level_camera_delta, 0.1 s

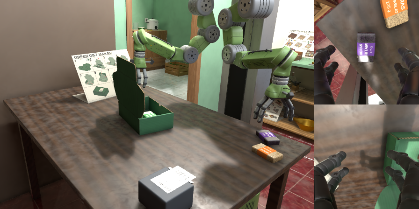R -104 404 1412, -8 100 -4, 46 0 -89, 76, tips 18 -46 146, 18 46 147, -18 46 147, -18 -46 146. L 498 428 1006, 0 100 0, -99 0 -12, 119, tips 18 68 147, 18 -67 146, -18 -67 146, -18 68 147. Base. Camera 544, 1 35 94, 100 -2 0

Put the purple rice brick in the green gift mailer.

R500500500500500500501t500500500i500501500m500501500r500500500 L499502500500500500499t500498500i500502500m500502500r500499500 B500500500
